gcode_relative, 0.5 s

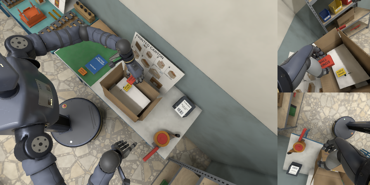R 448 -349 1172, 79 21 -57, -55 -15 -82, 42, tips 15 18 124, 21 75 125, 4 75 125, -12 76 122, -28 78 109. L 562 5 1138, -5 -5 -100, -53 85 -1, 35, tips 15 -21 124, 21 -71 125, 4 -71 125, -12 -71 122, -28 -67 110. Base. Camera 402 -284 1969, 20 23 -95, 95 -29 13

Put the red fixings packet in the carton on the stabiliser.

T2 G91 G1 X26.8 Y-54.8 Z-77.2 A0.0 B0.0 C0.0 S20.1
